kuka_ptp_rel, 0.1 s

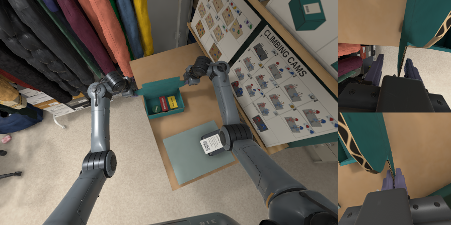R joints 39 4 1 61 -61 -76 -34, 658 -182 166, 28 16 -95, 96 5 29, 7. L joints 34 -1 0 68 -56 -78 -31, 641 129 166, 30 -19 -93, -95 -5 -30, 48. Torso joints 767. Base. Head -9 69. Camera 215 -8 854, 36 -5 -93, -15 -99 0

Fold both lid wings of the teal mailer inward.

R: PTP_REL {A1 -1.86, A2 -0.72, A3 1.33, A4 2.60, A5 -0.47, A6 -1.22, A7 2.22}
R: GRIP(0.0)
L: PTP_REL {A1 -1.96, A2 -0.40, A3 0.12, A4 2.66, A5 0.63, A6 -0.56, A7 1.87}
L: GRIP(12.3)
